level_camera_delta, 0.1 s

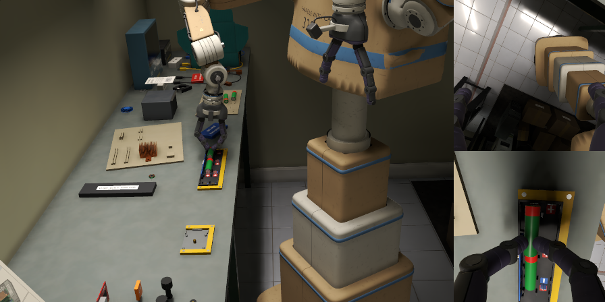R -103 682 1360, -14 99 2, 99 14 -8, 4, tips 0 -9 146, 0 11 147. L 210 356 929, 0 100 0, -44 0 90, 126, tips 0 75 146, 0 -74 147. Base. Camera 730, -4 46 89, 100 8 0

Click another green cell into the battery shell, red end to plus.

R499499497498500486496t500504500i500495500 L500500500500500500500 B500500500
